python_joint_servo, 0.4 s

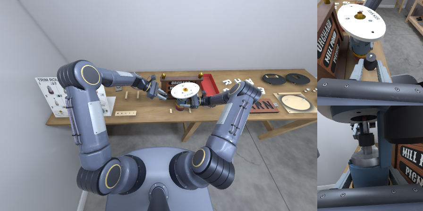R joints 30 64 -3 78 59 89 30, 503 -198 87, 11 99 -3, 99 -11 0, 77. L joints -11 51 0 87 45 55 60, 490 -71 165, -16 -81 -57, -98 20 0, 30. Torso joints 587. Base. Head -3 56. Camera 44 -6 728, 55 -3 -83, -6 -100 0
right.servo_j([0.530, 1.113, -0.061, 1.367, 1.032, 1.557, 0.527])
right.gripper.move(0.077)
left.servo_j([-0.186, 0.886, 0.008, 1.519, 0.786, 0.966, 1.056])
left.gripper.move(0.030)
torso.move(0.587)
base.move(0.000, 0.000, 0.000)
head.move(-0.056, 0.983)

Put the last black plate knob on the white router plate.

right.servo_j([0.532, 1.115, -0.059, 1.374, 1.037, 1.549, 0.517])
right.gripper.move(0.067)
left.servo_j([-0.206, 0.895, 0.015, 1.516, 0.794, 0.947, 1.068])
left.gripper.move(0.000)
